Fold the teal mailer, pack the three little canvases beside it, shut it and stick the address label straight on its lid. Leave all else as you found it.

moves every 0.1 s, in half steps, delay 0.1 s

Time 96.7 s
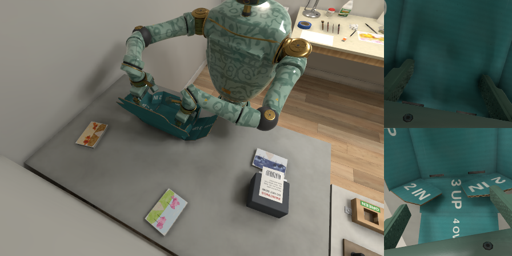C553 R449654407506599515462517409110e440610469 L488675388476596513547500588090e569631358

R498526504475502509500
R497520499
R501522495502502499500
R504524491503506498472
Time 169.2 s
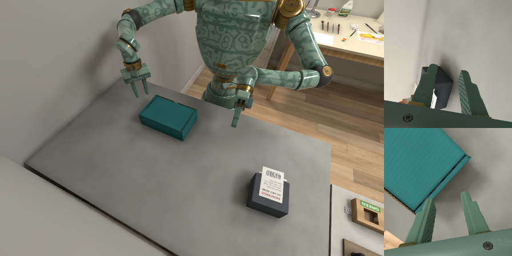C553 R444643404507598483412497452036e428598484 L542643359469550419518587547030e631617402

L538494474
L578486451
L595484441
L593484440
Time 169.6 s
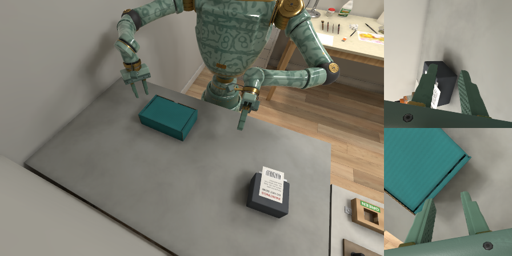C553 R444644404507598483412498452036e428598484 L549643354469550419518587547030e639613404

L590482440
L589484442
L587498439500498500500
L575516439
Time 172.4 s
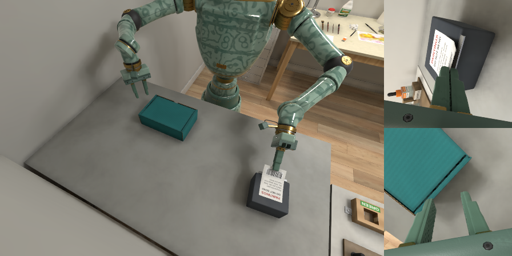C553 R444644404507598483412498452036e428598484 L574652317469550419518587546000e646608406

L473412538
L441440554
L412476568e467508482
L401496573e449520476
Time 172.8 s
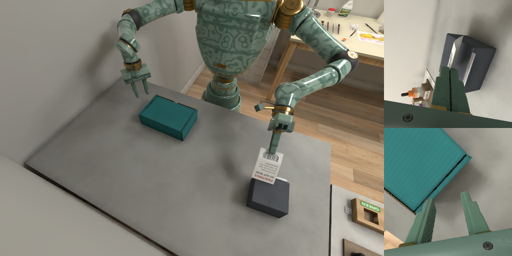C553 R444644404507598483412498452036e428598484 L566639328469550419519586547000e648603406

L397500575500502500500e440528476
L400502575501504502500e435532479
L400500575501504502500e427532482
L398502576500504500500e418534485
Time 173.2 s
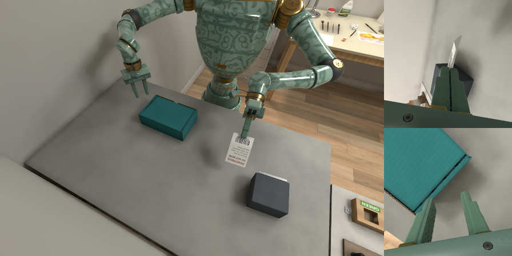C553 R444644404507598483412498452036e428598484 L544639344468550420519586547000e636609401

L399502574500504500500e411534489
L400502575500504500500e405534494
L400502575500504500500e401532504
L400502575500504500500e398530510
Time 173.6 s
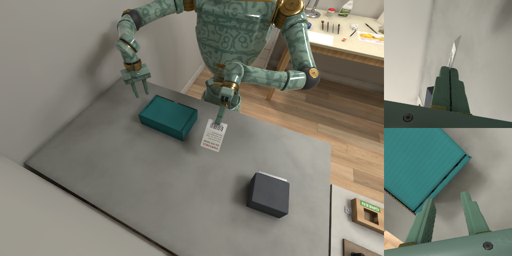C553 R444644404507598483412498452036e428598484 L522639361465550421520586546000e616616398

L403502576500504500500e397526517
L401502577500504500500e395524525
L400500575498504501500e394518533
L403502576498504501500e397512538
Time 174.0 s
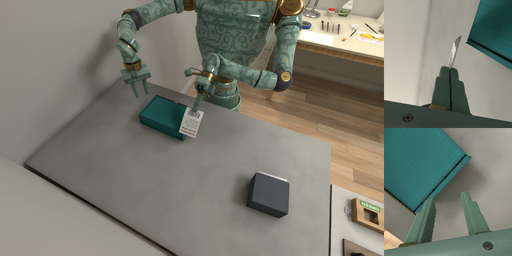C553 R444644404507598483412498452036e428598484 L500639378463550422522586545000e593622402

L403502576500504500500e398504544
L404500573500504500500e401498549
L409498570500504500500e411492551
L445500545
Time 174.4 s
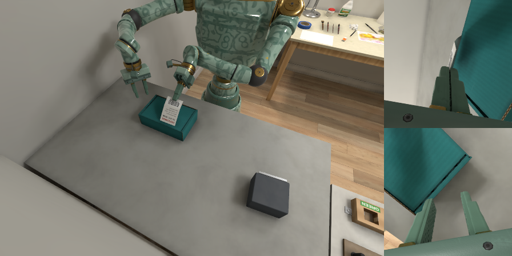C553 R444644404507598483412498452036e428598484 L479640394462550422523587544000e571624412

R501498502 L482500517
hold
hold
hold
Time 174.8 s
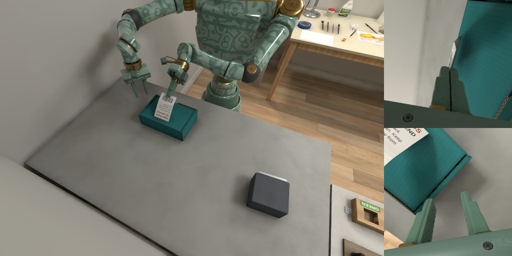C553 R444644404507598483412498452036e428598485 L475640398461550423523587544000e564623417

L500498500
L503510501
L507530505501500502500
R522498483502500496500 L510546510
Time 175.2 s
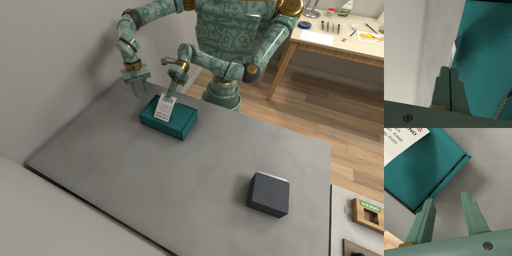C553 R444644404507598483412498452036e428598485 L475642398461550423523587544000e564623417

R563496453506498487500 L512550516
R592496431510498481500 L512548516
R600496425511500480500 L509540516
R598512430509500483500 L506526510e504506502
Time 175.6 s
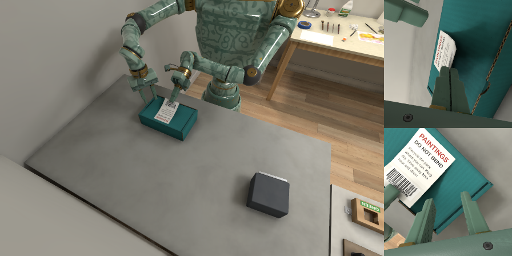C553 R458643393518598489413510452036e435598473 L477652401461550423523587545000e566628419

R592540443505498488500 L503510505
R570554460 L501502502
R534548483501500497500
R506538499
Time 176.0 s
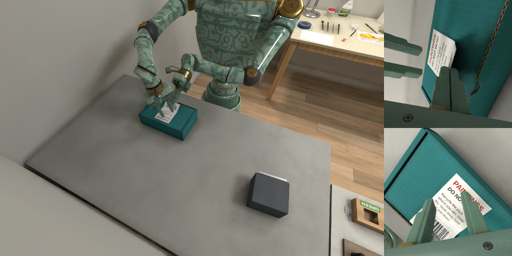C553 R475652382525597493415519451036e451600458 L477655402461550423523587545000e567629419

R498534501
R498526501
R501518502
R501518502500500500500
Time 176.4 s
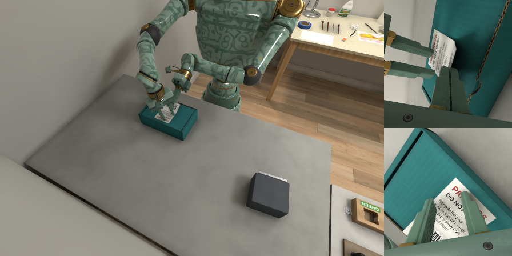C553 R475656382525596493415519452035e453603458 L477655402460550423522587544000e567629419

hold
hold
L501500502500500500515
hold
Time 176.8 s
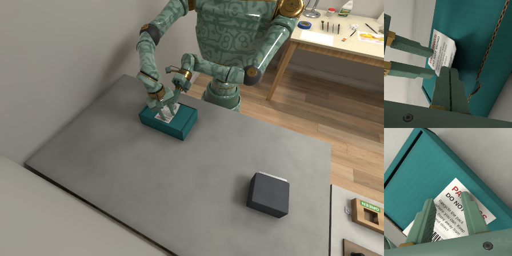C553 R475656382524597492414518452035e453604458 L477655402460550423522587544002e567629419

hold
hold
L504498511
L517494534
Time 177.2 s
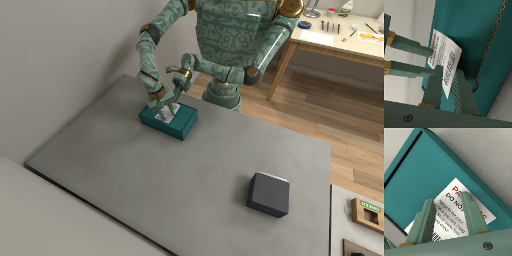C553 R475656382524597492414518452035e453604458 L478655403461550423522587544015e567629419

R501518502497500506500 L524492551
R500524504486500524500 L526492554
R500524504483500530500 L540478542e519530517
R500520504489500520500 L565458521e539528501
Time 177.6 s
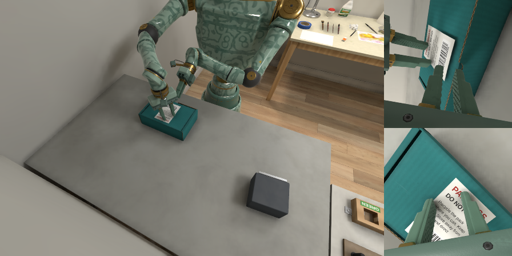C553 R475657382512598485413503451036e451604460 L484653414460550423522587545015e569635423

R502508503496500509500 L583444504
R499486503 L589438498
R489478509 L570450497
R469486518 L534474499
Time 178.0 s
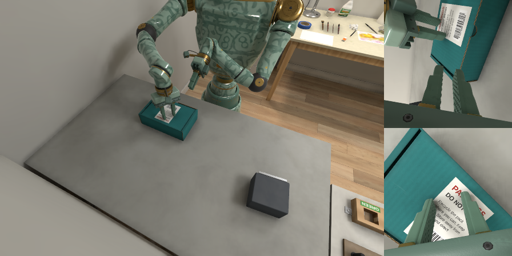C553 R475656382505598482413496451036e449604461 L501641415460550423522587545015e580642424

R464510518
R480528509
R495528503501500497500
R504518502503500494500
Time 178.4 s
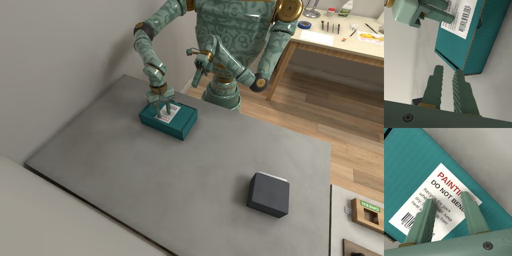C553 R469657385506598481413496451035e445604464 L503639414460550423522587544015e582644425

R501506502505500493500
R501486502
R524478489
R567486469 L501498502
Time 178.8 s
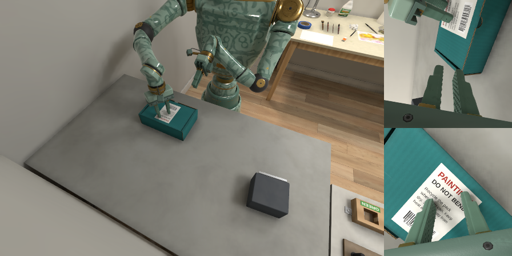C553 R470656385510598483413500451036e445604464 L503639414461550423522587545015e582644425

R572508466
R540528482
R508530498499500503500
R499518503495500507500
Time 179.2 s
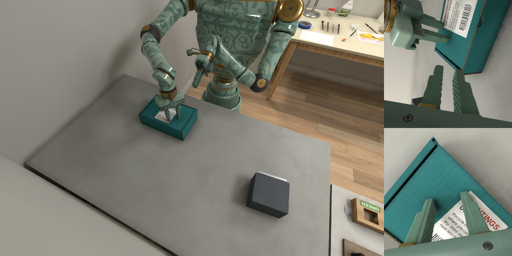C553 R481657379509598483413500451036e454604457 L503639414460550423522587544015e582644425

R498506501497500506500
R497484502499500503500
R493478525
R492488567
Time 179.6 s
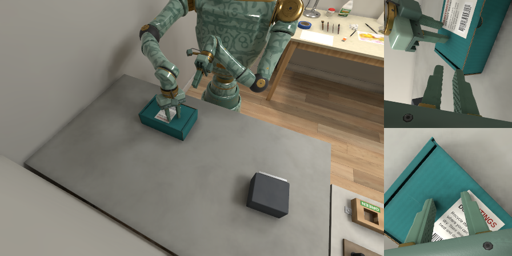C553 R481656380505598481413495451036e453604458 L503639414461550423522587545015e582644425

R491510574
R494528542
R500530512503500498500
R501516502507500492500
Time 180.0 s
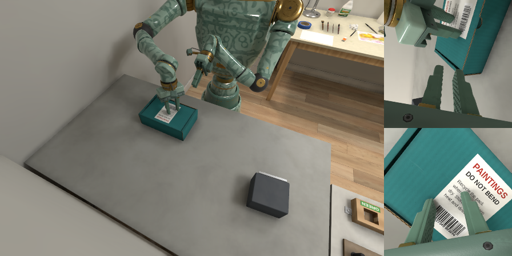C553 R479658391505598480413495451035e444605466 L503639414460550423522587544015e582644425

R501504502507500492500
R500484500
R489476504
R469486518
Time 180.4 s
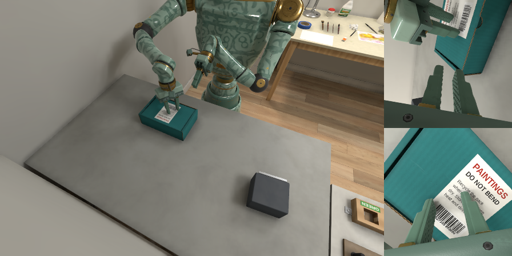C553 R479656391509598484413500451036e444605465 L503639414461550423522587545015e582644425

R465510520
R481530511
R497528502499500503500
R501518502497500506500e498500501
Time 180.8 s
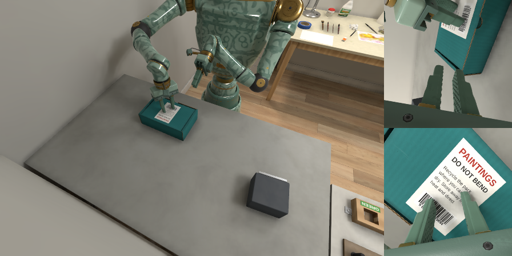C553 R474658394509598483413500451036e441605469 L503639414460550423522587544015e582644425

R501504502497500506500e497494499
R500484500
R489476504
R469486518
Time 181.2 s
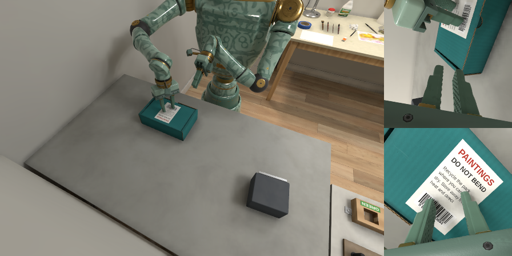C553 R473656393505598481413496451036e440604469 L503639414461550423522587545015e582644425

R465510520
R483528510
R497528502502500499500
R503516501505500493500
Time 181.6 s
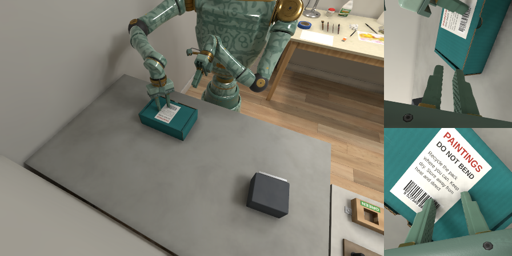C553 R468658397506598481413496451036e437604473 L503639414460550423522587544015e582644425

R503516501505500493500
R502516499502500496500
hold
hold
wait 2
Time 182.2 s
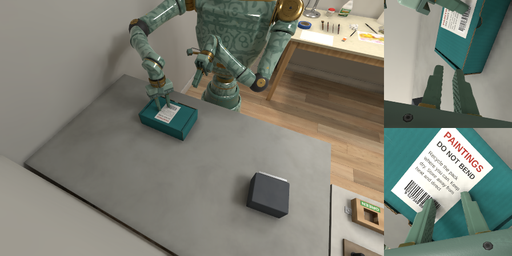C553 R468658397509598483413499451036e437605473 L503639415460550423522587544015e582644425

hold
L498500497
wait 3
R502474499 L522494483502500499535
R498432501 L546486464e544494473
